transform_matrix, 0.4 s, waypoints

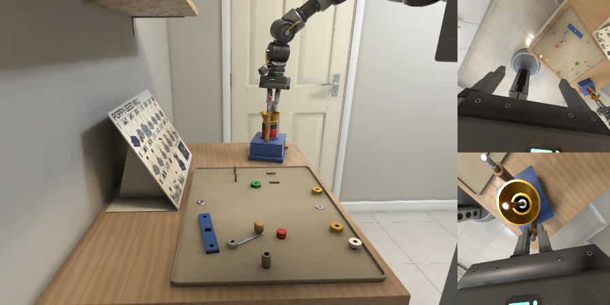R 131 -737 1040, 15 8 -99, 48 -88 0, 16. L 454 -50 1431, 0 0 -100, 0 -100 0, 110. Base. Camera 876 193 1275, -48 -81 -34, -86 51 -1
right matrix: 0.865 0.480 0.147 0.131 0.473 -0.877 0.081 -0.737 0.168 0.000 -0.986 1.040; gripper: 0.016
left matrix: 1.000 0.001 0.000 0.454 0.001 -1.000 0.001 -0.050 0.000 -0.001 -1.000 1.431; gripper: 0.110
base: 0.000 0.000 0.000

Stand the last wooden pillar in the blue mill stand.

right matrix: 0.860 0.488 0.147 0.131 0.481 -0.873 0.081 -0.737 0.168 0.001 -0.986 1.036; gripper: 0.026
left matrix: 1.000 0.001 0.000 0.455 0.001 -1.000 0.001 -0.050 0.000 -0.001 -1.000 1.431
base: -0.001 0.000 0.001
